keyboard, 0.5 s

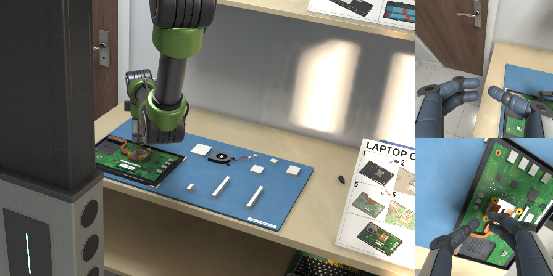R -159 940 1715, 1 100 -5, 10 -5 -99, 14, tips 0 -16 145, 12 15 147, -12 15 146. L -411 736 1785, 16 68 71, 97 2 -24, 12, tips 0 15 129, 12 -14 130, -12 -14 131. Base. Camera 1854, 3 47 88, 100 -7 0

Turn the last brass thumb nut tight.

R> f12 s2 e1 x7 thumb 0 5 -1 index 0 -5 -1 middle 0 -4 -1
